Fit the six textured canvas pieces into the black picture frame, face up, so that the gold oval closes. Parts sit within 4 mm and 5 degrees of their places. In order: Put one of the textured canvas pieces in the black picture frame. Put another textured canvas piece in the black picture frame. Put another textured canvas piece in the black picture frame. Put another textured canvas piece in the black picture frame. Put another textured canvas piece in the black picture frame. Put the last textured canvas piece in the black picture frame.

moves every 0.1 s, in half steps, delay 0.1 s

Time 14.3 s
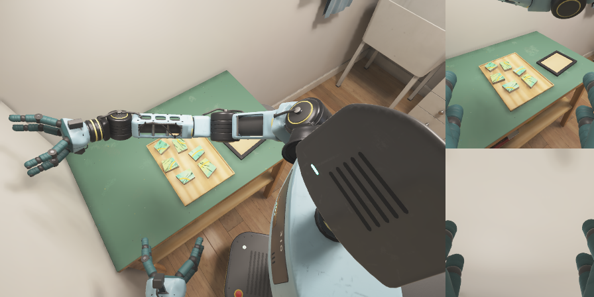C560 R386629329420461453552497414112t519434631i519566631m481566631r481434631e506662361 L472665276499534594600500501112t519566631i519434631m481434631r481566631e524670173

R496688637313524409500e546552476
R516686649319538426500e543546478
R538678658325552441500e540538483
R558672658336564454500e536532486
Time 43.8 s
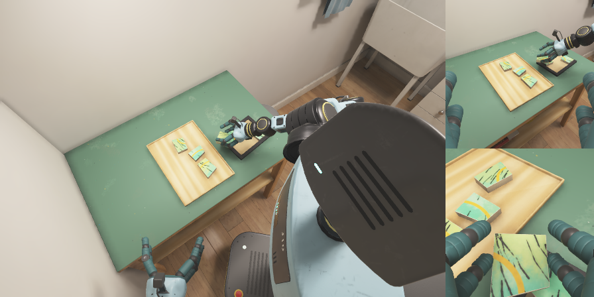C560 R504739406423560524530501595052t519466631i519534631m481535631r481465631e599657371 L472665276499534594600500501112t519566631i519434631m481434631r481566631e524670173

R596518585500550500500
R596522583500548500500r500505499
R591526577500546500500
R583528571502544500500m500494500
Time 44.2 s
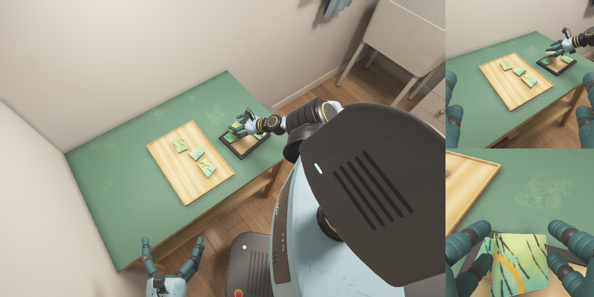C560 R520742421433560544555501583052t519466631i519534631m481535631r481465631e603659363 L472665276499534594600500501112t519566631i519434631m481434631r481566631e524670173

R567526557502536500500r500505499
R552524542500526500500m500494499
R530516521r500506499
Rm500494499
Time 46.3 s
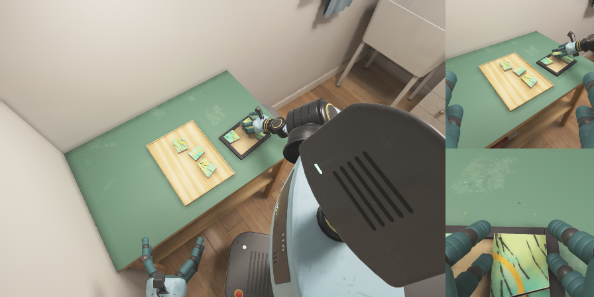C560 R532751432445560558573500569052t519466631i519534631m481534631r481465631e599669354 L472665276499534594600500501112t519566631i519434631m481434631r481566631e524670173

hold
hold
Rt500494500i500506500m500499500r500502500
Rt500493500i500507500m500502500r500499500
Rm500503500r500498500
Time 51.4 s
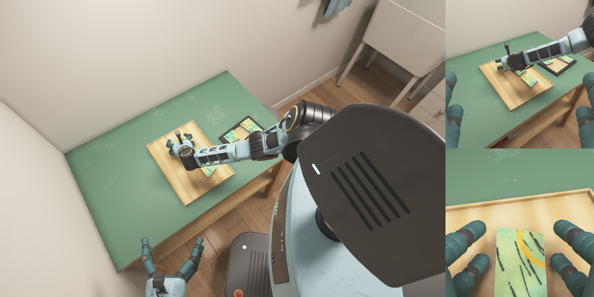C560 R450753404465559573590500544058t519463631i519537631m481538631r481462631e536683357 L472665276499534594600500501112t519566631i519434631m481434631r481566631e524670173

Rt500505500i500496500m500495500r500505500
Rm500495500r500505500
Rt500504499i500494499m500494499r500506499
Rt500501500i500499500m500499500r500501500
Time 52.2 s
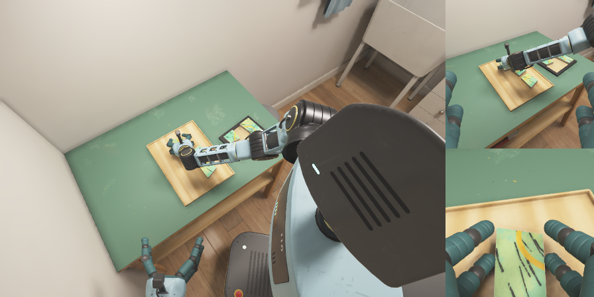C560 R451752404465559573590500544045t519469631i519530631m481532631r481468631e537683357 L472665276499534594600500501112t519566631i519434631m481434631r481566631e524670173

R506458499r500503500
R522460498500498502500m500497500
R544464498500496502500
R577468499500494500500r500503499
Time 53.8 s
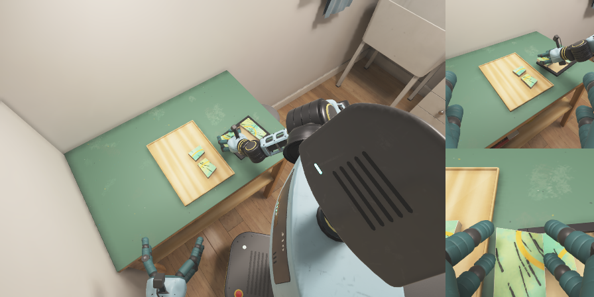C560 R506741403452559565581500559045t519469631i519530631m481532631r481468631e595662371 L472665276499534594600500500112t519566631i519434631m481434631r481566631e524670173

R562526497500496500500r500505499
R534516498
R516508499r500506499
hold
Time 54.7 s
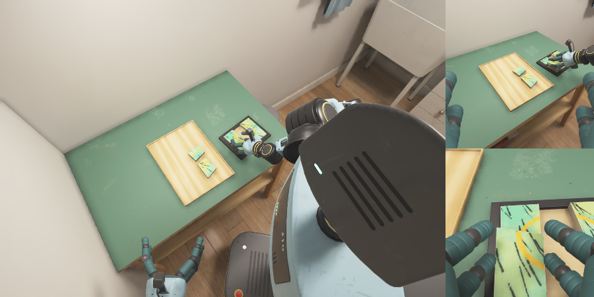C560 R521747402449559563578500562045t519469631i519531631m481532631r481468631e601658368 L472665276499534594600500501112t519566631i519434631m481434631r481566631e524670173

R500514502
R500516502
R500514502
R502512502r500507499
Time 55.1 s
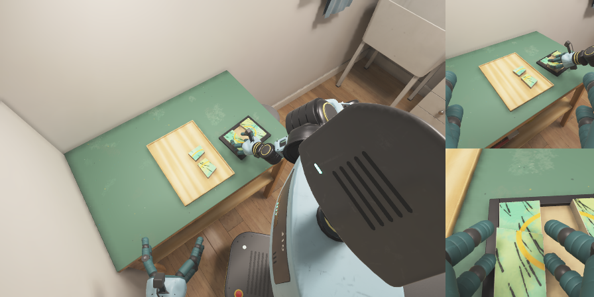C560 R521749403450560563578500562045t519469631i519531631m481532631r481468631e599660368 L472665276499534594600500501112t519566631i519434631m481434631r481566631e524670173

R502508500
R500506498
R498506498
Rm500493499
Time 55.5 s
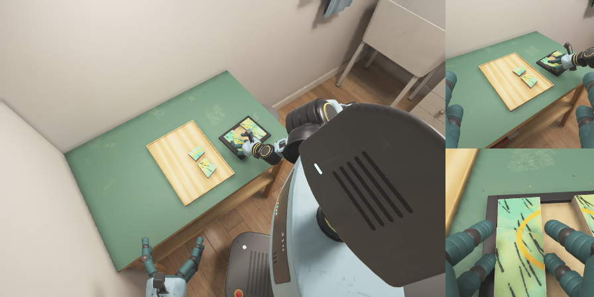C560 R521751403450560563578500562045t519469631i519531631m481532631r481468631e599661368 L472665276499534594600500501112t519566631i519434631m481434631r481566631e524670173

R500502498
hold
hold
hold
R502490500
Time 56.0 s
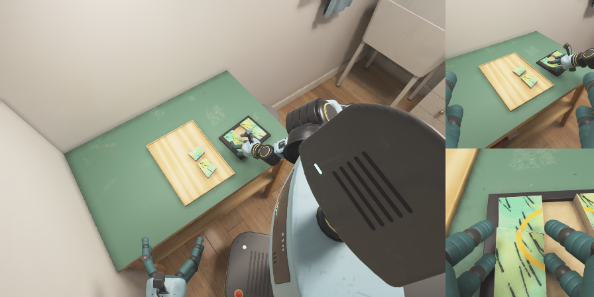C560 R521752403450560563578500562045t519469631i519531631m481532631r481468631e598661367 L472665276499534594600500501112t519566631i519434631m481434631r481566631e524670173

R502480500
R502474498r500508499
R502474498
R502482498
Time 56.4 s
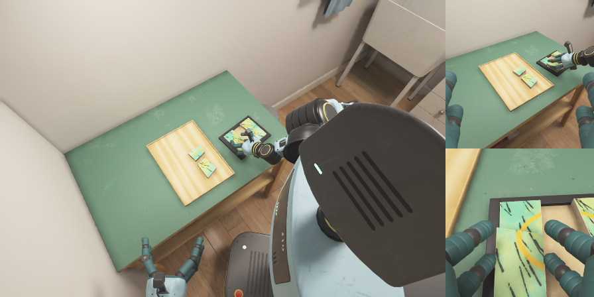C560 R521749402450560563578500562045t519469631i519531631m481532631r481469631e599660368 L472665276499534594600500501112t519566631i519434631m481434631r481566631e524670173

Rm500492499
hold
hold
R502500502500498502500
R502504502498498502500
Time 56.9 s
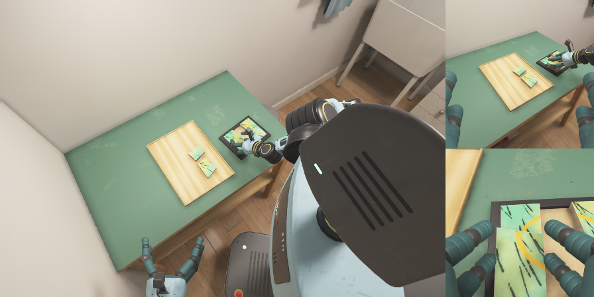C560 R521747402450560563578500562045t519469631i519531631m481532631r481469631e600658369 L472665276499534594600500501112t519566631i519434631m481434631r481566631e524670173

R502508502
R502514500
R502516502
R502514502
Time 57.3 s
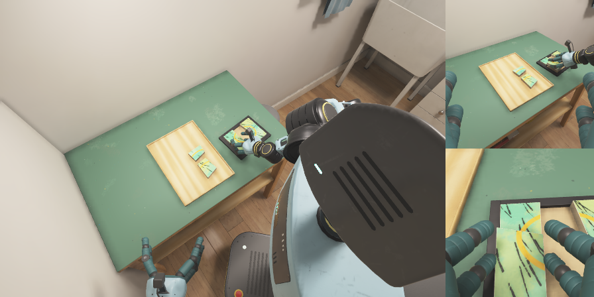C560 R521748403449560562578501563045t519469631i519531631m481532631r481469631e600659369 L472665276499534594600500501112t519566631i519434631m481434631r481566631e524670173

R500510502r500508498
R500508500
R500508498m500491498
R498506498
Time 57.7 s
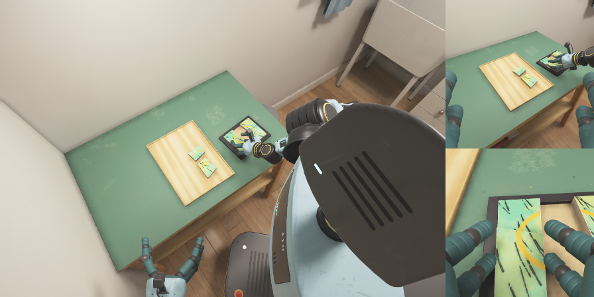C560 R521751403449560562578501563045t519469631i519531631m481532631r481469631e599660368 L472665276499534594600500501112t519566631i519434631m481434631r481566631e524670173

hold
hold
hold
Rt500494500i500507500m500498500r500502500
Rt500493500i500508500m500501500r500499500
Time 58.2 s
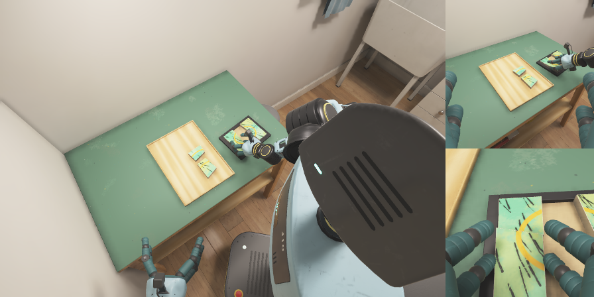C560 R521751403449560562578501563045t519469631i519531631m481531631r481468631e599661368 L472665276499534594600500501112t519566631i519434631m481434631r481566631e524670173

Rm500502500r500499500
Rm500502500r500498500
Rm500503500r500498500
Rm500504500r500496500
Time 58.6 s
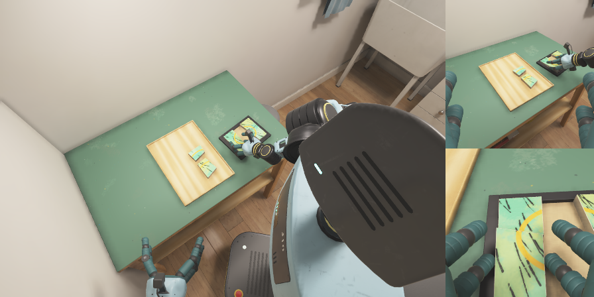C560 R521751403449560562578501563059t519462631i519538631m481533631r481467631e599661368 L472665276499534594600500501112t519566631i519434631m481434631r481566631e524670173

Rm500505500r500496500
R502492500
R502484500r500498500
R502476500
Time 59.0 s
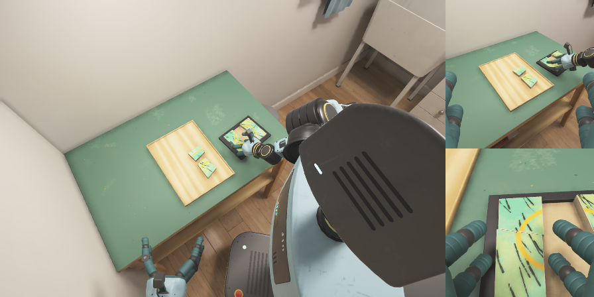C560 R521751403449560562578501563060t519462631i519538631m481537631r481463631e599661368 L472665276499534594600500501112t519566631i519434631m481434631r481566631e524670173

R500470498
R491472497500492500500
R481474497498482500500
R469476495498470498500
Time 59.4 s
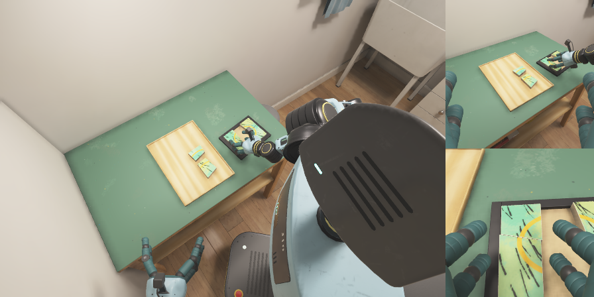C560 R520747403448560561577501564060t519462631i519538631m481538631r481462631e601657369 L472665276499534594600500501112t519566631i519434631m481434631r481566631e524670173

R460478493497462496500e485462553
R454480492497456496500
R452482490497454496500
R452484490497452494500
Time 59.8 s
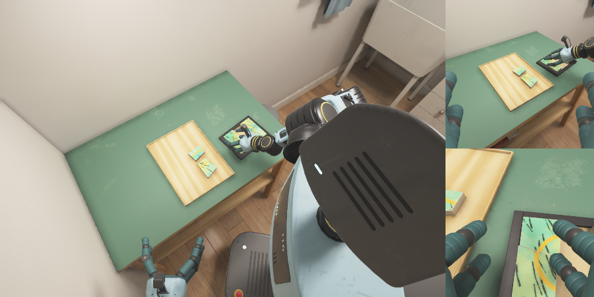C560 R514743401438562548562501578060t519462631i519538631m481538631r481462631e598652377 L472665276499534594600500501112t519566631i519434631m481434631r481566631e524670173

R452484490497452494500
R452488490497452494500
R452490490497454494500
R452492490499454494500
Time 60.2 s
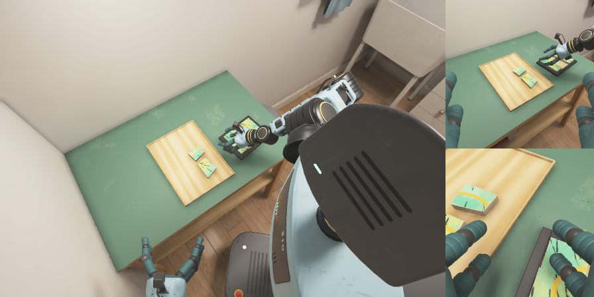C560 R505740399429564528537501593060t519462631i519538631m481538631r481462631e593646385 L472665276499534594600500501112t519566631i519434631m481434631r481566631e524670173

R452494490499454494500
R452496490499452496500
R452498490499452496500
R454500490499452494500
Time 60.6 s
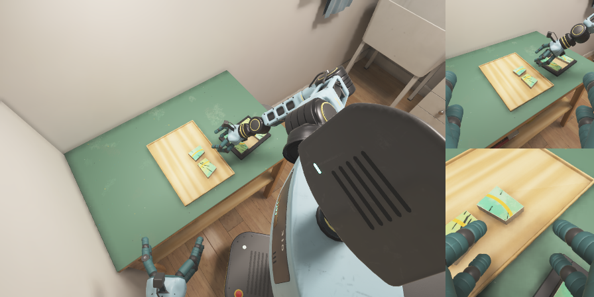C560 R496740397426567507510501600060t519462631i519538631m481538631r481462631e588647389 L472665276499534594600500501112t519566631i519434631m481434631r481566631e524670173

R454502490501454494500
R452504490501454494500
R452508490501454496500
R451508488501454496500
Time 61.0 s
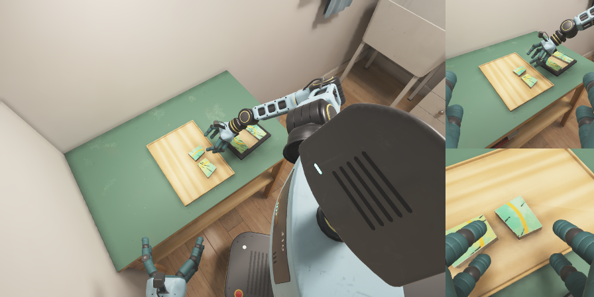C560 R487740395429569486481501598060t519462631i519538631m481538631r481462631e584654387 L472665276499534594600500501112t519566631i519434631m481434631r481566631e524670173

R453510488501454496500
R453512488503452493500
R454516490503454493500
R456518490503456495500
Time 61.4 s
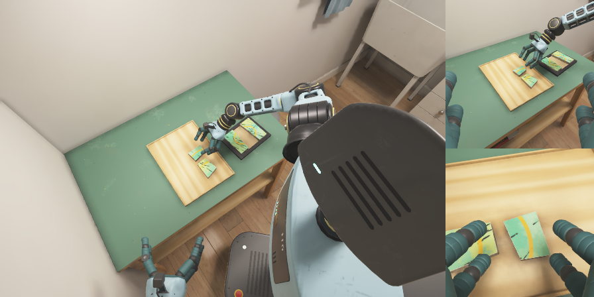C560 R480742393436571470458501591060t519462631i519538631m481538631r481462631e572660388 L472665276499534594600500501112t519566631i519434631m481434631r481566631e524670173

R460518491503460495500
R468518491504468497500
R477514494504476497500
R489508494
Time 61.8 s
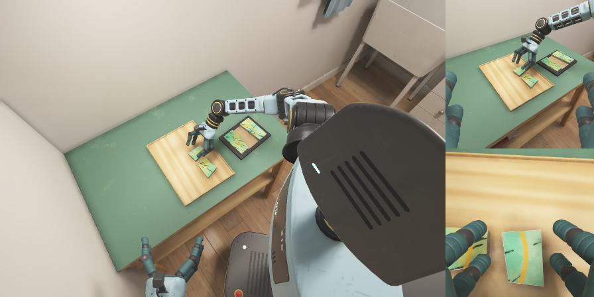C560 R472746391450573455434501575060t519462631i519538631m481538631r481462631e558666387 L472665276499534594600500501112t519566631i519434631m481434631r481566631e524670173

R495502497
hold
R502500498500500500500
hold
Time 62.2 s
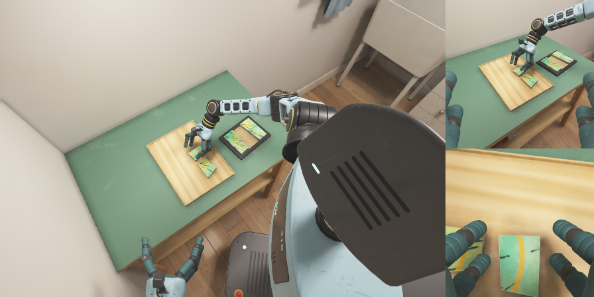C560 R470747390453574452430501571060t519462631i519538631m481538631r481462631e554667386 L472665276499534594600500501112t519566631i519434631m481434631r481566631e524670173

hold
R502498500i500499500m500499500r500501500
Rt500504500i500494500m500494500r500506500
Rt500503500i500497500m500497500r500503500
Rt500504500i500495500m500495500r500505500
R502500498t500501500i500499500m500499500r500500501
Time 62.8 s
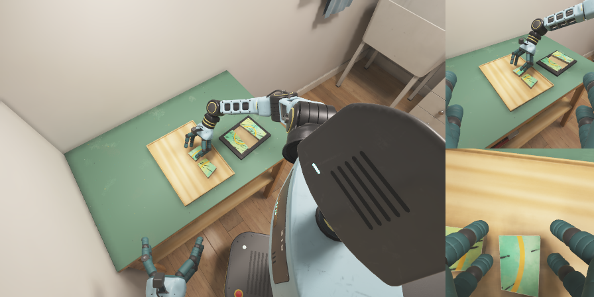C560 R470747390453574452430501571054t519465631i519535631m481535631r481465631e554667386 L472665276499534594600500501112t519566631i519434631m481434631r481566631e524670173

R502508498r500499500
R502516498i500501500m500501500
R502522498502500502500r500499500
R502522498
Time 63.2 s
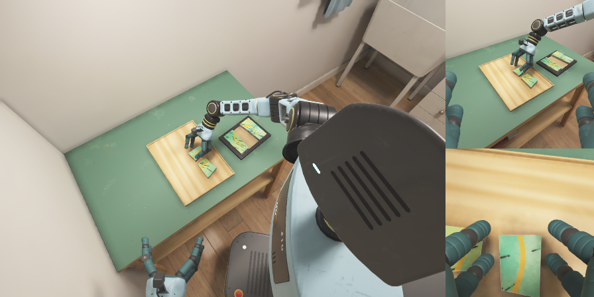C560 R470749390453574452430501571052t519466631i519534631m481534631r481465631e553667385 L472665276499534594600500501112t519566631i519434631m481434631r481566631e524670173

R502518498
R502512500
hold
R502502498
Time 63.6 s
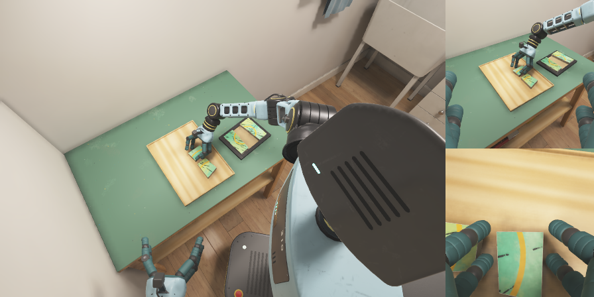C560 R470752390452574453430500571052t519466631i519534631m481534631r481465631e551669384 L472665276499534594600500501112t519566631i519434631m481434631r481566631e524670173

hold
hold
hold
Rt500505500i500495500m500495500r500505500
hold
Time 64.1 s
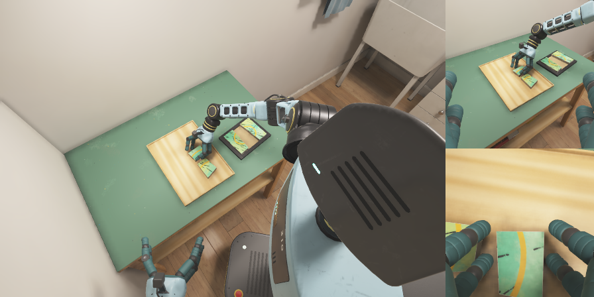C560 R470753390452574453430500571052t519466631i519534631m481534631r481465631e551669383 L472665276499534594600500501112t519566631i519434631m481434631r481566631e524670173

Rr500505500
Rt500503499i500495499m500495499r500505499
R502496500t500506498i500490498m500490498r500510498
R502488500t500501500i500499500m500498500r500502500
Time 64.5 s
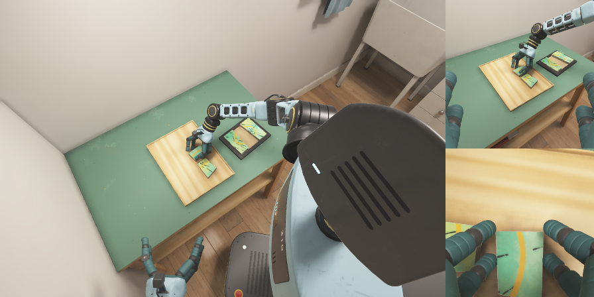C560 R470753390452574453430500571041t519471631i519529631m481530631r481469631e551669383 L472665276499534594600500501112t519566631i519434631m481434631r481566631e524670173

R502478500t500498501i500502501
R502466498
R502460500500498500500
R506464501500492500500r500503500
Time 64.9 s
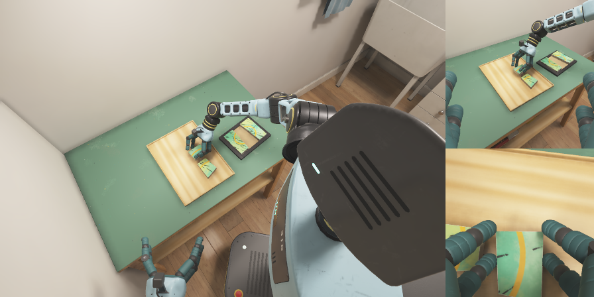C560 R470749390452574453430500571041t519471631i519528631m481531631r481469631e553668385 L472665276499534594600500501112t519566631i519434631m481434631r481566631e524670173

R514474502500482500500
R523480502498470500500m500497500
R529484505498460500500r500503499
R534484506500454500500r500504499
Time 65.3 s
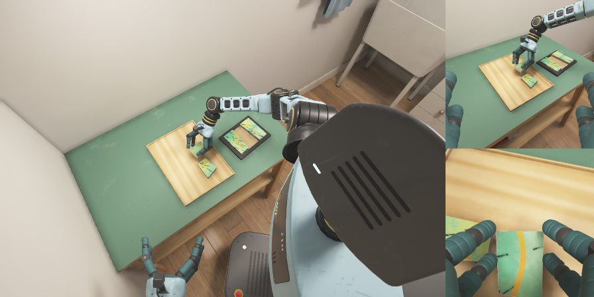C560 R473744391458574448422500562042t519471631i519529631m481531631r481470632e554665387 L472665276499534594600500501112t519566631i519434631m481434631r481566631e524670173

R536486506500452500500m500496500
R536486506500452500500
R536488506500452500500
R536490506500452500500
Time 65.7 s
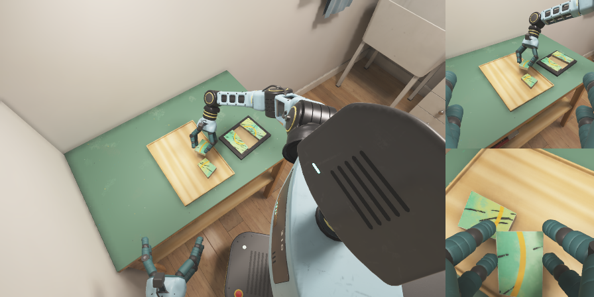C560 R479742392474574438407499537042t519471631i519529631m481531632r481470631e549664388 L472665276499534594600500501112t519566631i519434631m481434631r481566631e524670173

R536490506500452498500m500495499r500504499
R538490508500450498500
R538490508500450498500
R538492506500452500500m500495499
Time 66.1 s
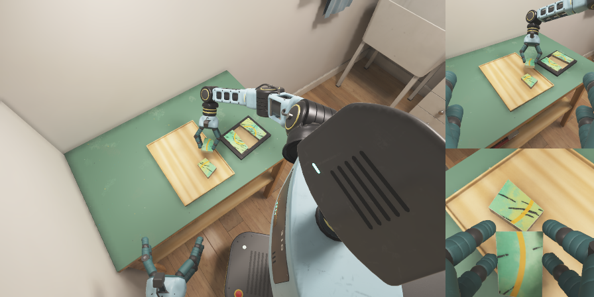C560 R486741393494574433400500509042t519471631i519529631m481530632r481470631e542663388 L472665276499534594600500501112t519566631i519434631m481434631r481566631e524670173

R536492506502452500500
R536494506502452500500
R536494506502452498500m500495499r500505500
R536494506500452498500
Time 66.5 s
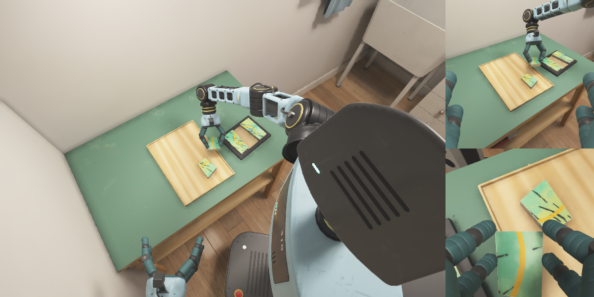C560 R492740395513574434402499480042t519471631i519529631m481530631r481470631e536661387 L472665276499534594600500501112t519566631i519434631m481434631r481566631e524670173

R536494508500450500500
R536496508500450500500r500506499
R538496506500452500500
R536496506500452500500
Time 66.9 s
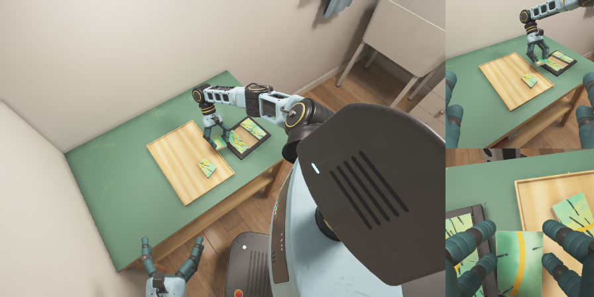C560 R498739397530574440411500455042t519471631i519529631m481530631r481470632e533660387 L472665276499534594600500501112t519566631i519434631m481434631r481566631e524670173

R538496508500452500500m500494499r500506499e505492507
R536498508500452500500
R536498508500452500500r500507499
R536500506500452500500
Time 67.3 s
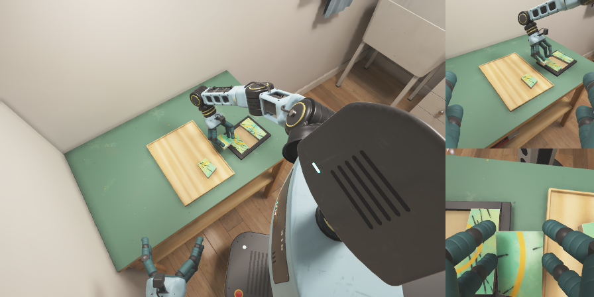C560 R505739399547574453430499429042t519471631i519529631m481530631r481470631e534659388 L472665276499534594600500501112t519566631i519434631m481434631r481566631e524670173

R536500508502452500500
R536500508502452498500m500494498r500507498
R536500508500452498500
R536502508500452500500
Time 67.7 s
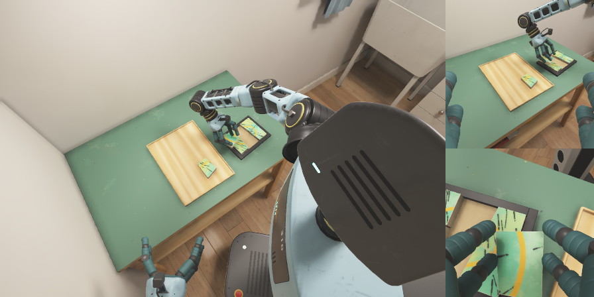C560 R511739401559574469454500411042t519471631i519529631m481530631r481470631e537658390 L472665276499534594600500501112t519566631i519434631m481434631r481566631e524670173

R536504508500452500500m500493499
R534504508500452500500m500493499
R536504508500452500500
R534504508500452500500m500492499
